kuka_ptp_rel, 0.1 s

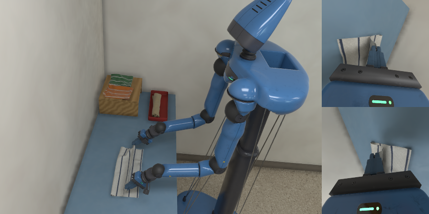R joints -18 -1 88 -19 -44 -64, 572 -110 908, 72 0 -69, -69 0 -72, 2. L joints 5 -3 90 5 -41 -97, 572 244 907, 72 0 -69, 69 0 72, 2. Torso joints 814. Base. Camera 471 1289 2245, -3 -81 -59, -100 -3 9

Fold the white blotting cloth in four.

R: PTP_REL {A1 -0.50, A2 -1.33, A3 -0.34, A4 -1.93, A5 2.40, A6 2.04}
R: GRIP(0.0)
L: PTP_REL {A1 0.20, A2 -1.32, A3 -0.53, A4 0.88, A5 2.96, A6 -0.95}
L: GRIP(0.0)
